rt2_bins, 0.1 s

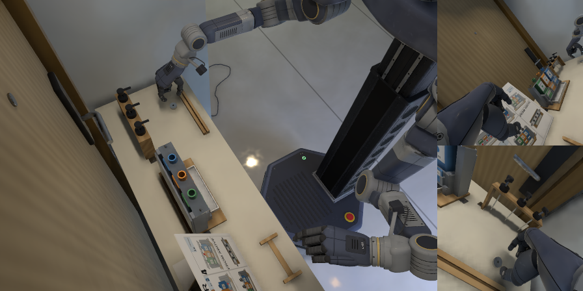R 488 -414 72, 1 0 -100, 100 0 1, 23, tips 15 20 124, 16 73 125, 6 43 74, -10 40 66, -21 38 60. L 438 262 252, 44 -37 -82, -62 53 -58, 26, tips 15 -18 125, 15 -76 125, 6 -43 74, -10 -40 66, -21 -39 60. Base. Camera 707 345 1058, -23 -44 -87, -87 49 -1

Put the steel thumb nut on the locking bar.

0 128 128 123 128 128 128 192 128 128 128 128 128 128 128 128 128 128 128 128 128 129 128 128 128 128 128 128 128 185 128 128 128 128 128 128 128 128 128 128 128 128 128 128 128 128 128 128
